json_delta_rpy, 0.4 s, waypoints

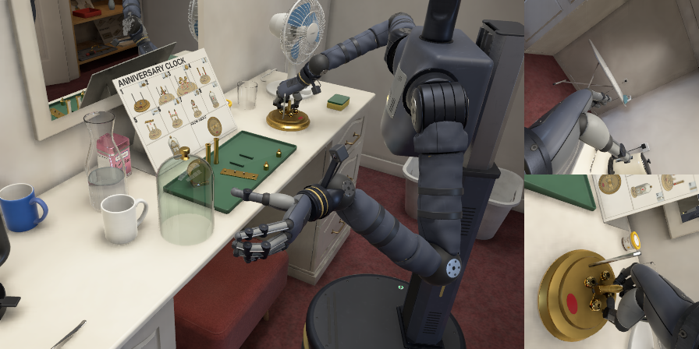R 403 -504 39, 0 -37 -93, 99 14 -6, 4, tips 17 33 106, 18 60 108, 7 44 68, -10 41 60, -22 41 54. L 447 562 290, 97 20 12, 19 -98 10, 96, tips 15 12 123, 21 -106 124, 4 -106 125, -13 -107 122, -28 -104 102. Camera 373 1229 762, 5 -86 -51, -99 -9 5

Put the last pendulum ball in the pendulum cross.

{"right": {"position": {"x": 0.1, "y": -0.1, "z": -0.1}, "grip": 0.09, "thumb": {"thumb_x": 0.0, "thumb_y": -3.1, "thumb_z": 1.1}, "index": {"index_x": 0.0, "index_y": 2.6, "index_z": 0.1}, "middle": {"middle_x": 0.0, "middle_y": 0.0, "middle_z": -1.0}, "ring": {"ring_x": -0.1, "ring_y": 0.4, "ring_z": -0.5}, "little": {"little_x": 0.6, "little_y": 0.1, "little_z": -0.2}}, "left": {"position": {"x": 0.1, "y": 0.1, "z": -0.1}}}
